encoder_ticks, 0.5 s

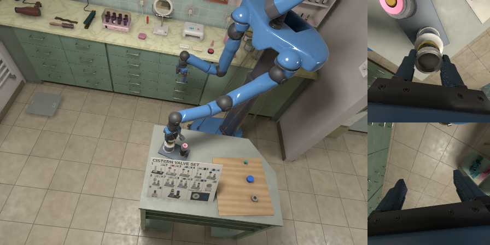R joints 34 -6 118 0 -112 -34, 330 -390 898, 1 0 -100, 0 100 0, 94. L joints -6 59 35 0 -94 -86, 722 144 1011, 1 0 -100, 100 -4 1, 49. Torso joints 732. Base. Camera 1170 714 2287, -38 -41 -83, -86 49 15
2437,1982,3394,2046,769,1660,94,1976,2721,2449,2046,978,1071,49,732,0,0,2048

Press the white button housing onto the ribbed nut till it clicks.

2435,1984,3396,2046,766,1661,94,1976,2704,2488,2045,952,1070,39,732,0,0,2048
